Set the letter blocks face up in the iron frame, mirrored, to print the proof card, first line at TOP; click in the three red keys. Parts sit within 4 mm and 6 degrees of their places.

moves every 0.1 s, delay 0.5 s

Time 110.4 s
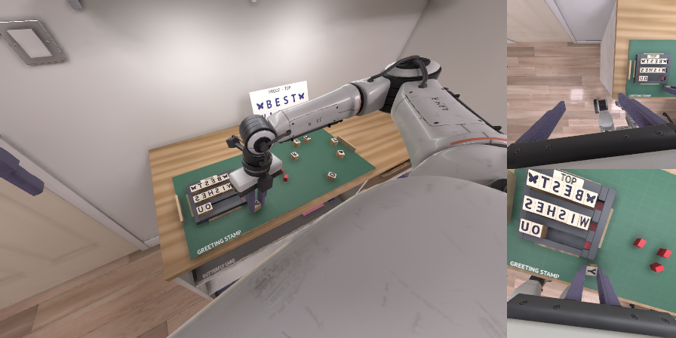C547 R502618319500600500581500559025e573534336 L406552277500600500581500558128e386503207

R489473500500486500500e492486502
R479491500500472500500e478491505
R471500501500462500500
R467501500500456500500
R465500500500454500500
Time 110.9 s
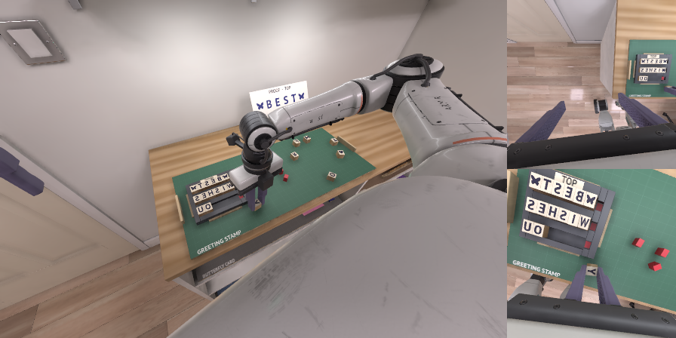C547 R502611319500600500581500559025e574531336 L406552277500600500581500558128e386503207

R465499500500454501500
R467500500500456501500e471499501
R471501501500460501500e472499499
R478503501500470501500
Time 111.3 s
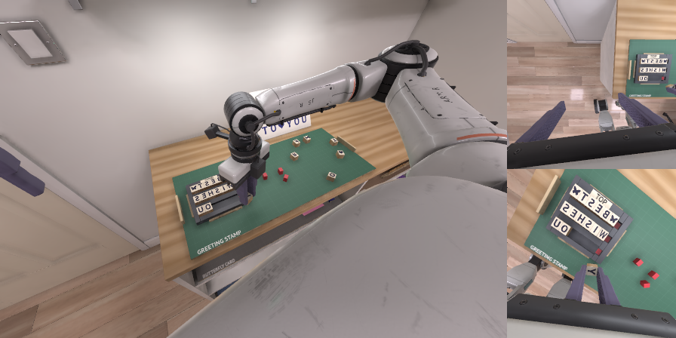C547 R492607319501600500546500589025e561529338 L406552277500600500581500558128e386503207

R486506500500481501500
R493504500500491501500
R498502500500497500500
hold
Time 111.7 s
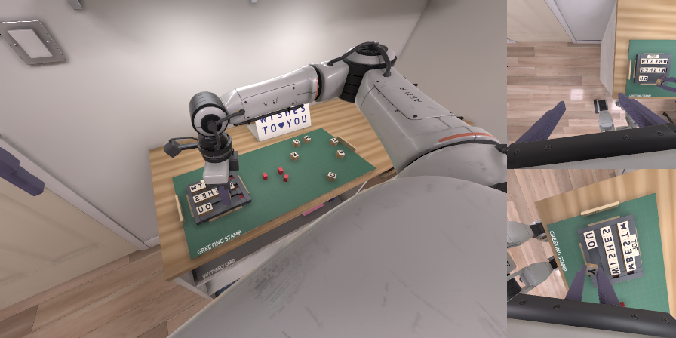C547 R477607319501600500479500598025e547529339 L406552277500600500581500558128e386503207

hold
hold
R500508500
R499515499
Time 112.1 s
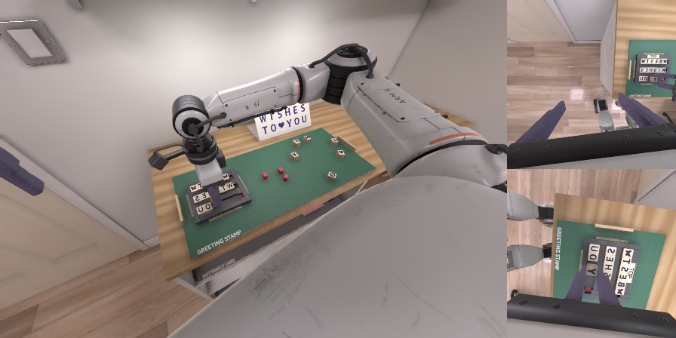C547 R472608319500600500455500589025e543530339 L406552277500600500581500558128e386503207

R499515499
R499511499
R498508499501500501500
R498505499501500501510
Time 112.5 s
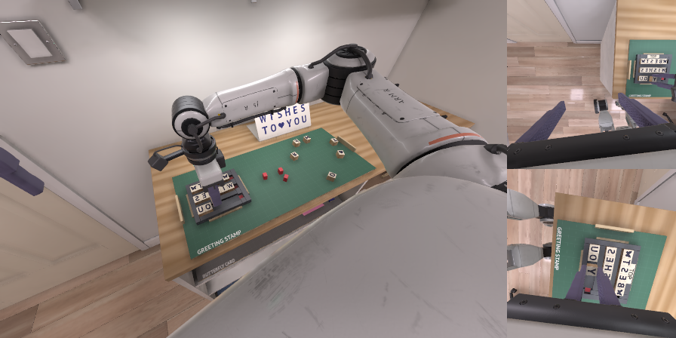C547 R472610319500600500455500589025e543531339 L406552277500600500581500558128e386503207

R499502500500500500507
hold
hold
R500500500
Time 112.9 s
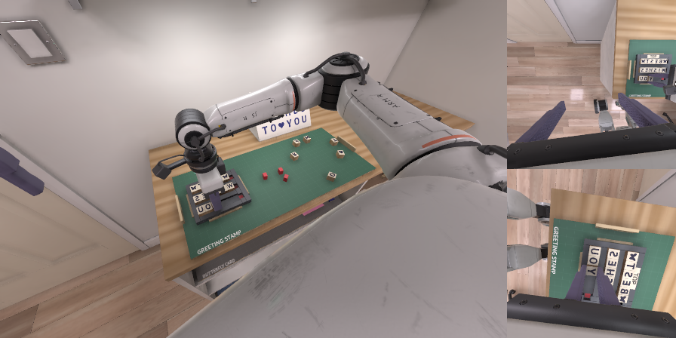C547 R471615318500600500455500589025e542534339 L406552277500600500581500558128e386503207

hold
hold
hold
R500485500
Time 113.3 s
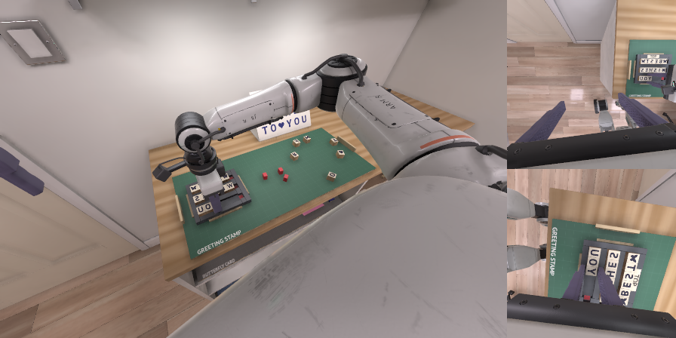C547 R471616318500600500455500589035e542534339 L406552277500600500581500558128e386503207

R503472501500500500504
R518479509500502500500
R535494518500504500500
R549500525500506500500e553497499
R557500529500507500500
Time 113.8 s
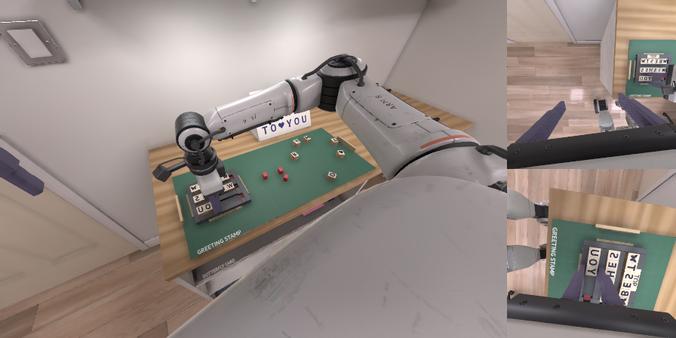C547 R471613318500600500455500589032e542533339 L406552277500600500581500558128e386503207

R560500530499507499500
R561501531499506499500
R560501531500506499500
R560500530500507499500
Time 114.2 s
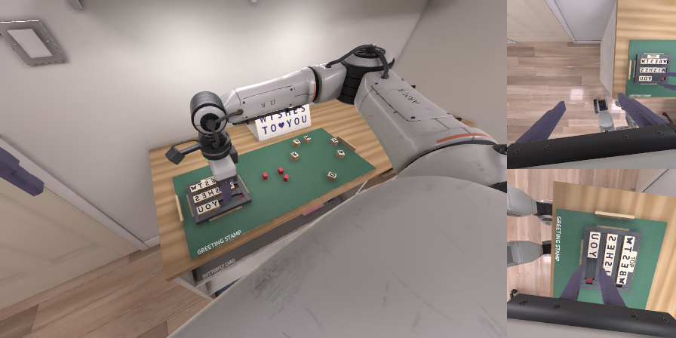C547 R485608326499600501460499592036e558530339 L406552277500600500581500558128e386503207

R560500530500507499500
R560500531500507499500
R560500531501507499500
R560500531501507499500
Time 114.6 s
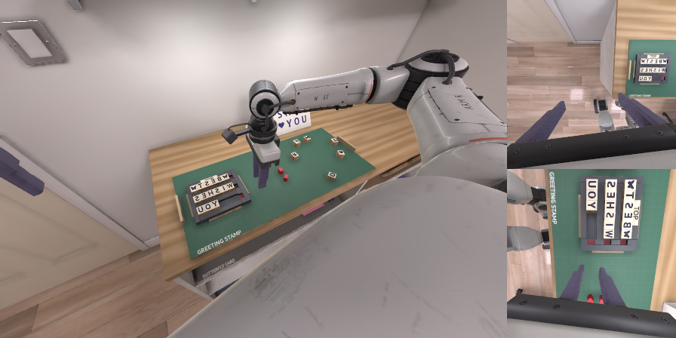C547 R511608339499600500469500595036e586533331 L406552277500600500581500558128e386503207

R560500531500507499500
R559500531500507499500
R559500531500507499500
R559500530501507499500
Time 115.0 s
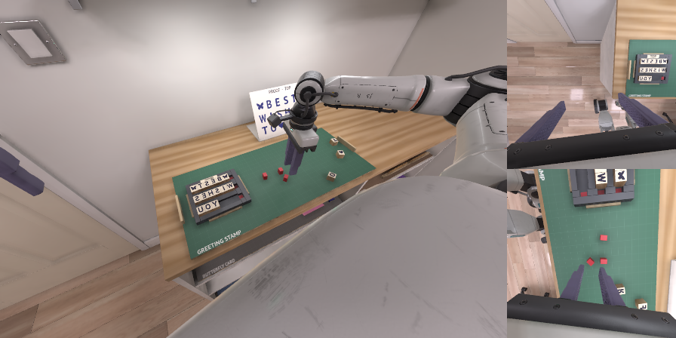C547 R538608353499600500480500598036e605535318 L406552277500600500581500558128e386503207

R556500529501506499500
R550502526501506499500
R537509520
R523515513501503499500
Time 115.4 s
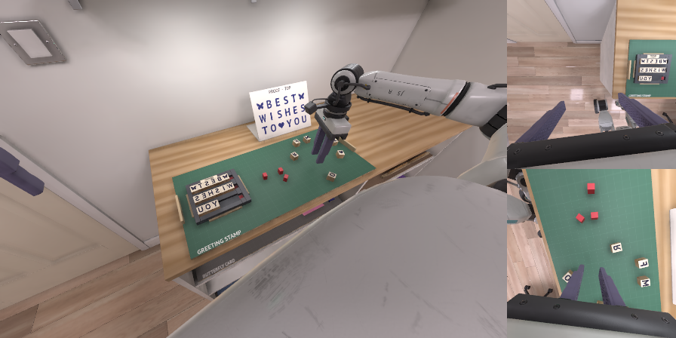C547 R565608367499600499491501600036e613537310 L406552277500600500581500558128e386503207

R511511507
R503504503
R500501501500500500500
hold
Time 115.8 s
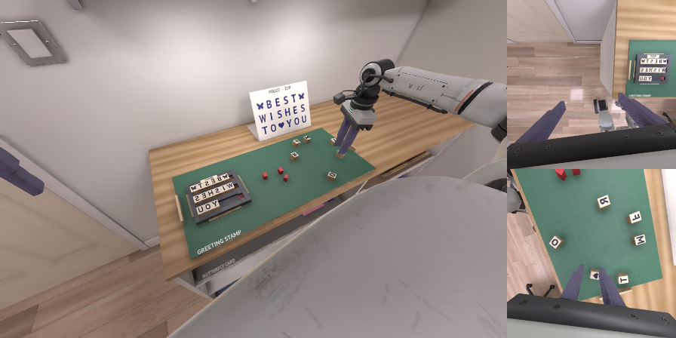C547 R586610378499600500499500600036e614537308 L406552277500600500581500558128e386503207

hold
hold
R499507500
R500514500500501500500
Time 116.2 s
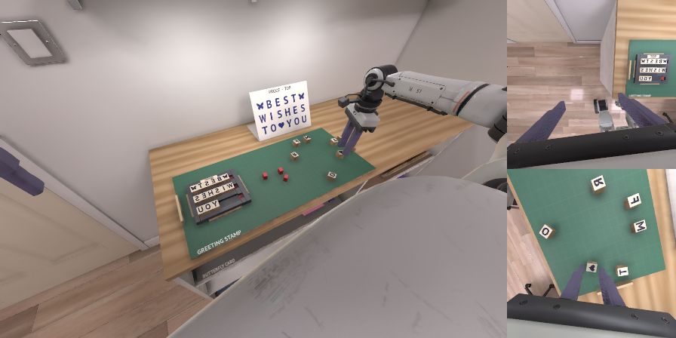C547 R589613379500600500501500600036e614537309 L406552277500600500581500558128e386503207

R500512500
R500506500501500500485
R500503500
R500501500500500500500
hold
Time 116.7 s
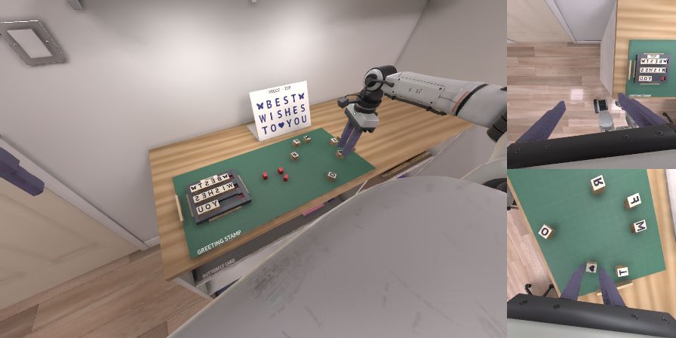C547 R589615380500600500501500600036e613537309 L406552277500600500581500558128e386503207

R500496500
R500478500
R497463498
R483473491500498500500
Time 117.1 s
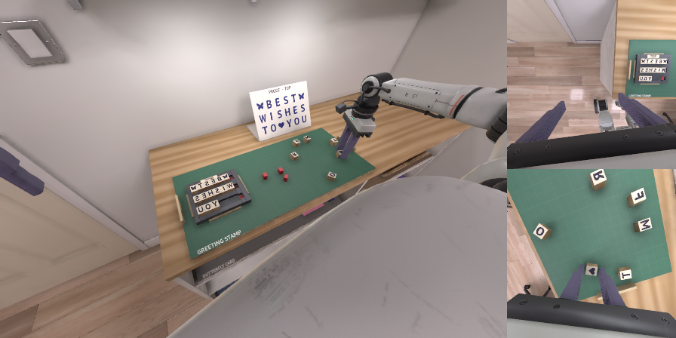C547 R589618379500600500501500600026e613537309 L406552277500600500581500558128e386503207

R467491483499496500500
R453500476499494500500
R445500472500493500500
R443500470500493500500
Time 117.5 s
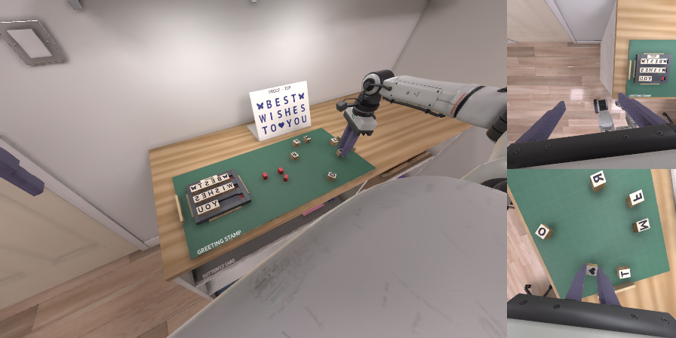C547 R589611379500600500501500600025e614537308 L406552277500600500581500558128e386503207

R443501471499493501500
R443501471499493501500
R442500470499493501500
R442500470499493501500e476497524 Le500500500
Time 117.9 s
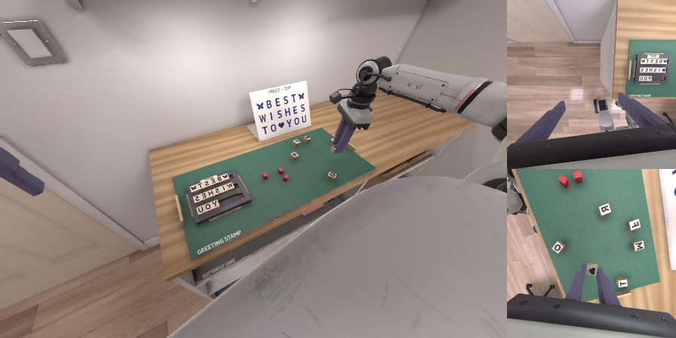C547 R573607371501600501494499600025e614537308 L406552277500600500581500558128e386503207

R443500471499493500500
R443500472500493500500
R443501471500493501500
R443500471500493501500
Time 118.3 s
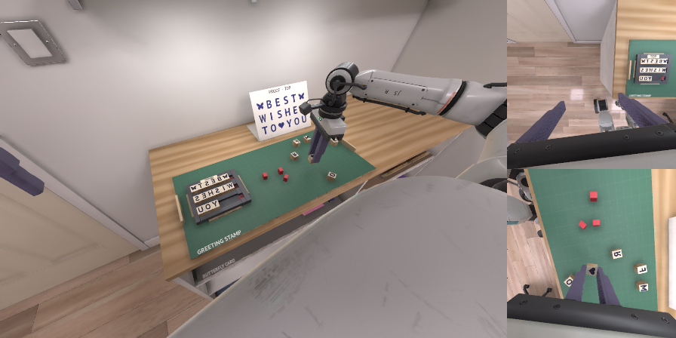C547 R548607358501600501483499599025e608537316 L406552277500600500581500558128e386503207

R443500470499493501500
R443500471499493501500e448497520
R444500472500493501500e444497517
R447500473500493501500e445498511 Le500498499
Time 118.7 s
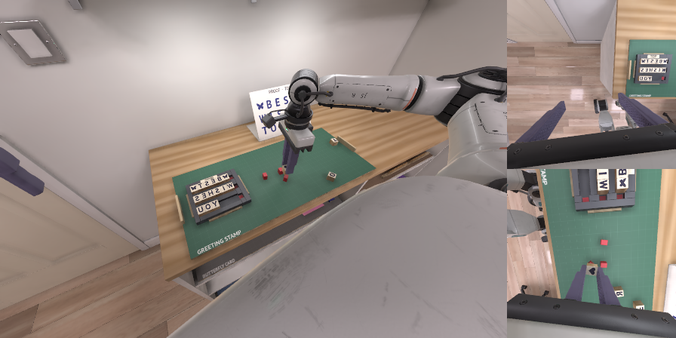C547 R522607345501600501473500596025e592536328 L406552277500600500581500558128e386503207

R452501475500494501500
R464503482500496501500
R477505488500497501500
R489505495
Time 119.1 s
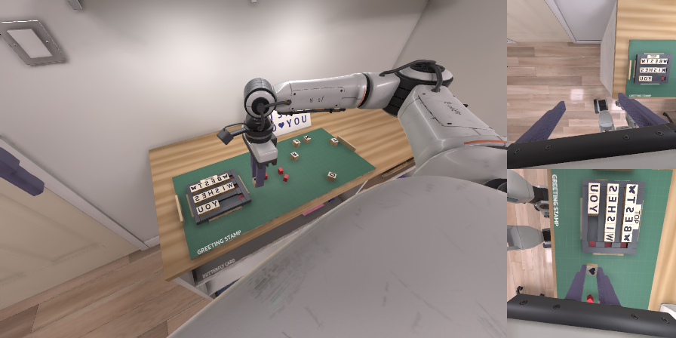C547 R497607332501600500463500593025e568535338 L406552277500600500581500558128e386502207

R497502499
R500500500
R500500500
hold
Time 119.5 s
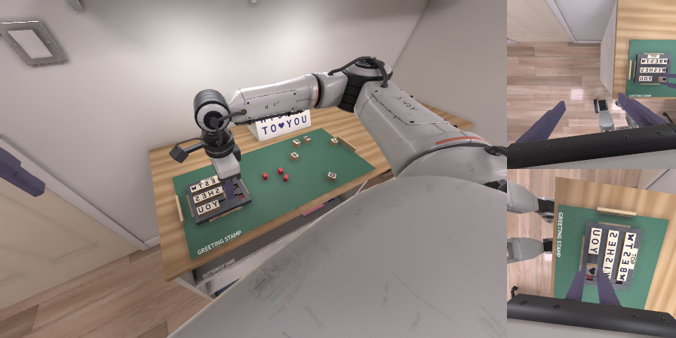C547 R478608322501600500455500590025e550536339 L406552277500600500581500558128e386502207

hold
R501508500
R501515500
R499515500
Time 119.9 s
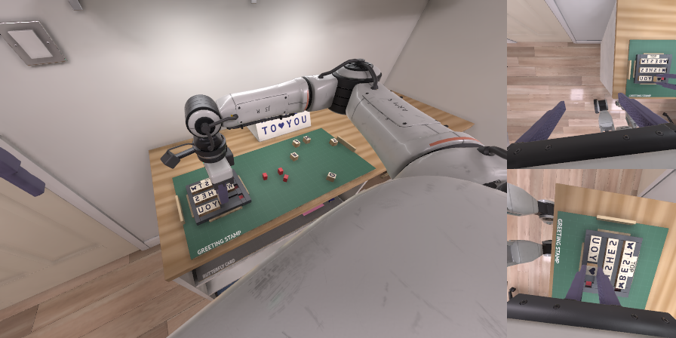C547 R476609321500600500455500589025e549537339 L406552277500600500581500558128e386502207

R498512500
R498508499
R498505499500500500510
R499502499500500500507
hold
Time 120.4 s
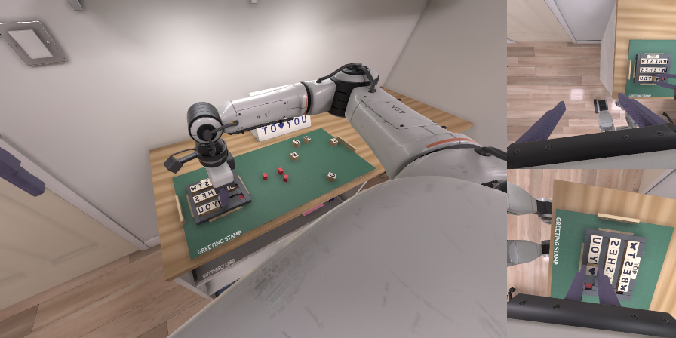C547 R476614321500600500455500589025e549539339 L406552277500600500581500558128e386502207

hold
hold
hold
hold
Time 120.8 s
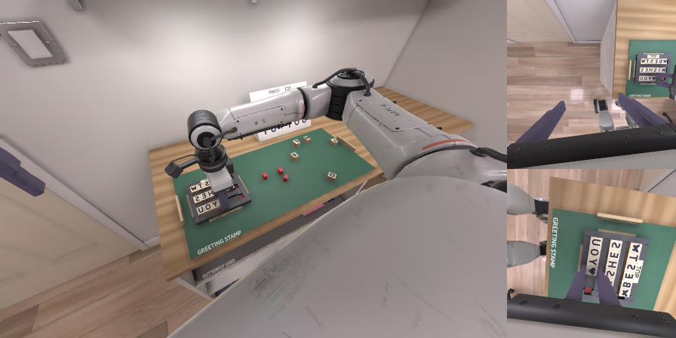C547 R476616321500600500455500589025e548540339 L406552277500600500581500558128e386503207

hold
R500485500
R503473501500499500504
R519480506500497500500
R537493512500494500500
R551499516499491500500
R559500518499490499500
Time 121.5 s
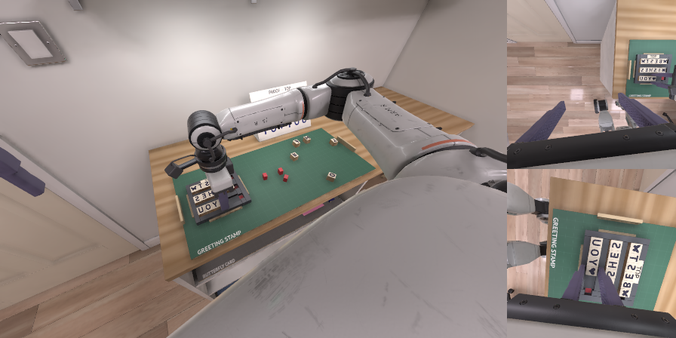C547 R476616321500600500455500589032e548539339 L406552277500600500581500558128e386503207

R562501518500490499500
R562500518500490499500
R562500519500489499500
R562500519500489499500
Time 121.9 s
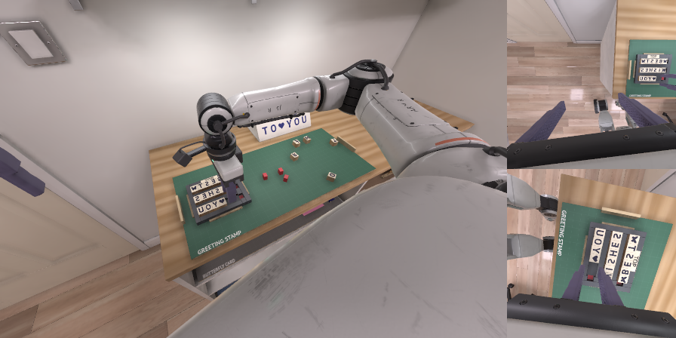C547 R487609324499600500449499586036e565537338 L406552277500600500581500558128e386503207

R562500519500489499500
R562500519500489499500
R562501519500490499500
R561500518500490499500e531501461
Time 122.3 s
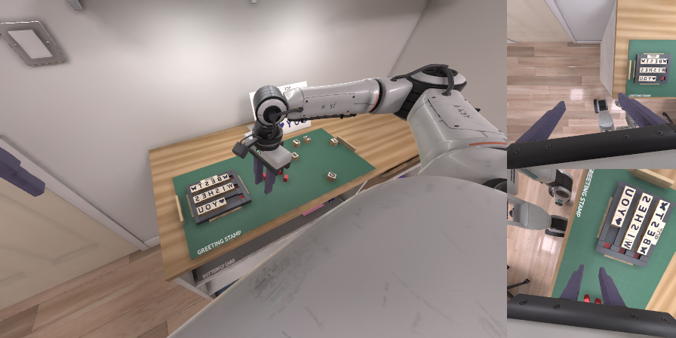C547 R514609333500600500436500577036e593537328 L406552277500600500581500558128e386503207

R558500518500490499500e524503465
R552501516500491499500e517503472 Le500502500
R538508512500493499500e509500481
R525515508500495499500e504499490
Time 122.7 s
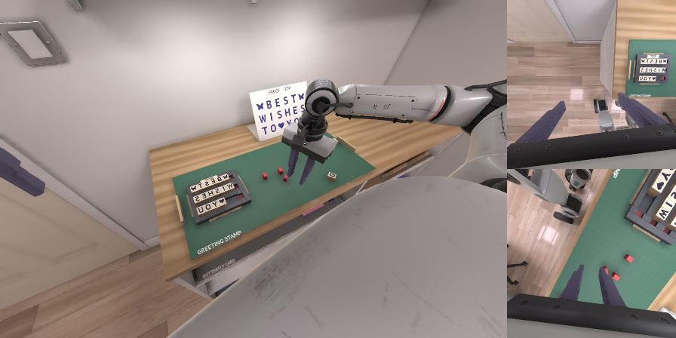C547 R542609341499600500424500565036e613537310 L406552277500600500581500558128e386503207

R513512504e501500496
R503505501e500500499
R500501500e500500499
hold
